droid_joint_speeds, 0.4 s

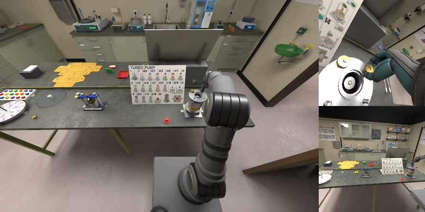R joints -3 21 -21 94 3 27 8, 573 -138 197, 4 -1 -100, 91 -41 4, 20, tips 12 23 104, 20 56 105, 6 56 105. Torso joints 570. Base. Head 0 50. Camera 17 159 687, 64 0 -77, 0 -100 0

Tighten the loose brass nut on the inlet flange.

[-0.54, 0.90, -0.78, -0.96, -0.02, 1.43, 2.01, 0.95, 0.004, -0.005, 0.003, 0.000, 0.000, 0.000, -0.002, 0.003, 0.002, -0.001, 0.000, 0.000, 0.000, 0.00, 0.00]
